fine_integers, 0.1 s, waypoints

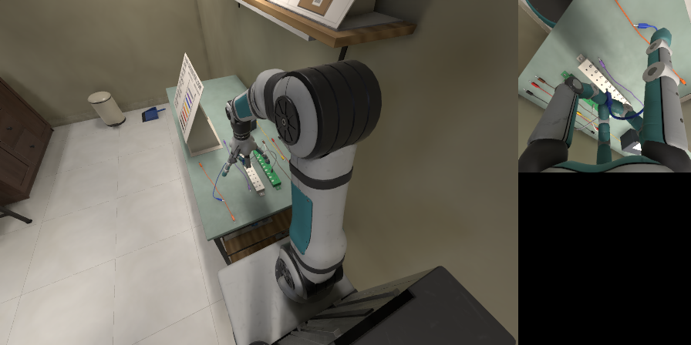R 513 -17 190, 1 -2 -100, 100 -10 1, 3, tips 0 -9 132, 97 -32 142, 6 11 134, -5 5 130, -91 -29 144. Base. Head -25 51. Camera 10 154 780, 57 -27 -78, -42 -91 0
51281,-1708,18951,23130,20959,-142,311,0,-933,13211,9668,-3168,14210,613,1116,13357,-470,464,12962,-9086,-2925,14419,0,0,0,-4384,8934

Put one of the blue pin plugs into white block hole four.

54090,-3012,19938,28130,13940,51,0,0,-154,12531,9991,-3264,13974,122,202,12629,-114,225,12628,-8902,-2853,14449,17,-57,6,-4340,8945
